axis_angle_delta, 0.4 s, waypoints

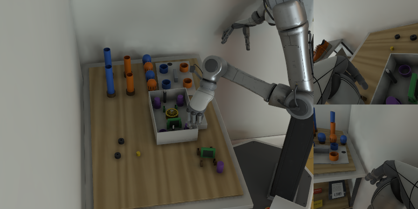R 275 -204 900, 5 33 -94, 99 -11 1, 104, tips 9 -10 133, 25 112 135, 7 113 135, -11 113 131. L 284 378 910, 2 0 -100, -13 -99 0, 21, tips 14 -24 134, 16 -76 136, 7 -46 77, -11 -43 69. Base. Camera -49 1509 2079, 29 -68 -68, -92 -39 -1

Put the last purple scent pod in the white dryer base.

right position: 0.0 0.0 0.0; thumb: 0.0 0.0 0.0; index: 0.0 0.0 0.0; middle: 0.0 0.0 0.0; ring: 0.0 0.0 0.0
left position: -12.0 9.1 -2.2; rotation: 0.01 0.03 -1.00 25.7; gripper: 1.8; thumb: 0.1 -0.3 0.0; index: 0.0 0.1 0.0; middle: 0.0 -0.1 0.2; ring: 0.0 0.0 0.2
base: 0.0 0.0 0.0
